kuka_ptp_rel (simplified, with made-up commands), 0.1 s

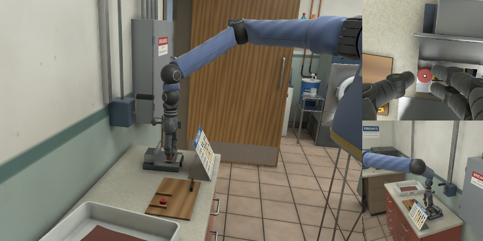R joints 95 61 -120 100 -64 -2 -135, 699 -502 97, 1 0 -100, -12 -99 -1, 24, tips 0 -24 177, 15 23 178, -15 23 178. Torso joints 907. Camera 676 745 650, -2 -95 -30, -100 1 3

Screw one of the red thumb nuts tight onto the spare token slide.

PTP_REL {A1 0.16, A2 -0.37, A3 -0.58, A4 -0.05, A5 0.12, A6 -0.25, A7 -7.56}
GRIP(24.1)
